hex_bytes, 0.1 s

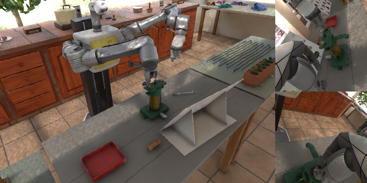R 46 535 849, 0 100 1, 21 -1 98, 1, tips 17 38 134, 17 63 136, 7 49 68, -11 47 60. L 211 501 1063, 0 100 -1, 34 1 94, 14, tips 16 -30 122, 18 -72 124, 7 -47 80, -11 -44 71. Base. Camera 765, -2 57 82, 100 3 0

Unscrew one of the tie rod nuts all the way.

80080080D800800800FFF800800800800800800800800800800800800800800800800800800DD9800800800800800800800800800800800800800800800
